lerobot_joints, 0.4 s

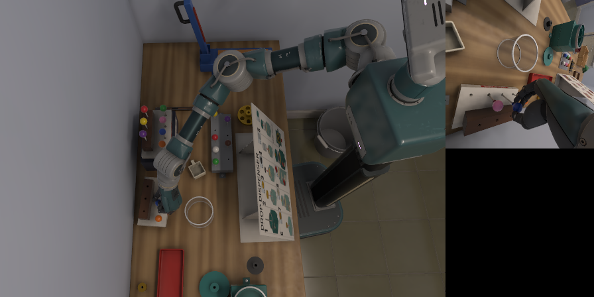R joints 69 14 -95 56 -92 42 79, 673 26 115, 67 -4 -74, -47 76 -46, 15, tips 15 32 124, 24 63 125, 6 62 126, -10 43 56, -22 41 51. Torso joints 873. Camera 514 282 1268, -7 -33 -94, -98 19 1
{"j1.pos": 68.8, "j2.pos": 14.4, "j3.pos": -95.3, "j4.pos": 56.2, "j5.pos": -91.7, "j6.pos": 41.8, "j7.pos": 79.2, "grip.pos": 16, "thumb_x.pos": 15.1, "thumb_y.pos": 31.7, "thumb_z.pos": 124.4, "index_x.pos": 24.2, "index_y.pos": 62.7, "index_z.pos": 125.5, "middle_x.pos": 6.4, "middle_y.pos": 61.7, "middle_z.pos": 125.6, "ring_x.pos": -9.7, "ring_y.pos": 42.6, "ring_z.pos": 56.1, "little_x.pos": -21.7, "little_y.pos": 41.4, "little_z.pos": 51.1, "t1.pos": 873.0}

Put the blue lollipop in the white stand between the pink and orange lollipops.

{"j1.pos": 67.9, "j2.pos": 12.8, "j3.pos": -94.9, "j4.pos": 53.3, "j5.pos": -90.9, "j6.pos": 41.5, "j7.pos": 77.2, "grip.pos": 1, "thumb_x.pos": 16.1, "thumb_y.pos": 42.1, "thumb_z.pos": 121.8, "index_x.pos": 23.3, "index_y.pos": 58.0, "index_z.pos": 124.0, "middle_x.pos": 6.2, "middle_y.pos": 57.5, "middle_z.pos": 123.8, "ring_x.pos": -9.9, "ring_y.pos": 42.4, "ring_z.pos": 56.2, "little_x.pos": -20.9, "little_y.pos": 40.6, "little_z.pos": 51.8, "t1.pos": 873.0}
